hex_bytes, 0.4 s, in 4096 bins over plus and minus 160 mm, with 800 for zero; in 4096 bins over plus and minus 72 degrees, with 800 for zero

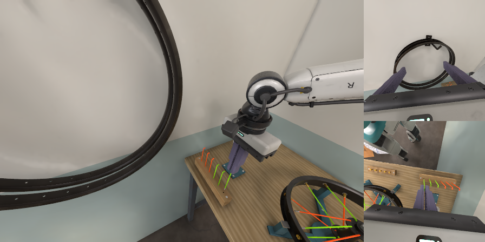R 164 343 235, 0 100 0, -43 0 91, 4. L -289 -173 -71, -9 34 94, 95 -26 19, 128. Base. Head 3 34. Camera 1391, 0 57 82, 100 0 0

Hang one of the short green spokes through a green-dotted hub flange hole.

6DC8CA3AB8077FD65FFFF800800800800800800000800800800800800
